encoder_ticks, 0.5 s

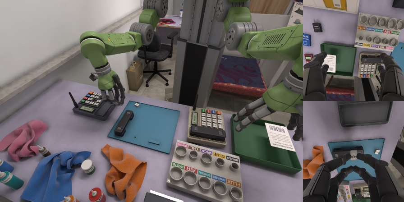R joints -7 1 44 61 140 137 -58, 515 -92 128, -5 19 -98, -96 -29 0, 11, tips 19 -12 146, 18 15 146, -18 5 147, -18 -6 147. L joints 37 -24 82 57 116 153 -166, 392 430 217, 0 0 -100, 42 -91 0, 126, tips 18 74 147, 18 -74 147, -18 -74 147, -18 74 147. Torso joints 779. Base. Camera 805 339 579, -57 -47 -68, -61 79 -3
1966,2059,2550,2743,3640,3611,1388,11,19,-12,146,18,15,146,-18,5,147,-18,-6,147,2467,1778,2981,2692,3369,3785,161,126,18,74,147,18,-74,147,-18,-74,147,-18,74,147,779,0,0,2048

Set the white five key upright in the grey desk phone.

2177,2090,2533,2663,3648,3573,1166,0,19,-5,143,18,3,141,-18,-9,140,-18,8,140,2466,1778,2981,2692,3369,3784,162,126,18,74,147,18,-74,147,-18,-74,147,-18,74,147,779,0,0,2048
